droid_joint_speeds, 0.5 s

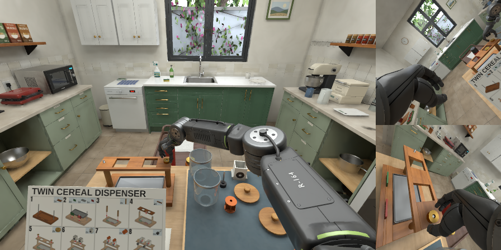R joints 92 34 -106 57 93 -43 11, 707 -240 198, -2 -1 -100, 97 25 -2, 40, tips 13 13 104, 20 66 106, 6 66 105, -8 34 55, -18 33 50. L joints 115 73 -92 96 102 -52 -9, 572 330 455, 36 -11 -93, -79 50 -36, 16, tips 13 -25 105, 20 -53 105, 5 -54 106, -8 -34 55, -18 -33 50. Torso joints 851. Base. Head -28 27. Camera 135 -42 670, 79 -41 -46, -47 -88 0

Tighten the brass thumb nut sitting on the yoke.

[-0.16, -0.27, 0.42, -0.73, 0.45, -0.50, -1.35, 0.50, 0.000, 0.000, 0.000, 0.000, 0.000, 0.000, 0.000, 0.000, 0.000, 0.000, 0.000, 0.000, 0.000, 0.000, 0.000, 0.00, 0.00, 0.00, 0.00, 0.00, 0.00, 0.00, 0.79, 0.000, 0.000, 0.000, 0.000, 0.000, 0.000, 0.000, 0.000, 0.000, 0.000, 0.000, 0.000, 0.000, 0.000, 0.000, 0.000, 0.000, 0.000, 0.000, 0.00, 0.00]
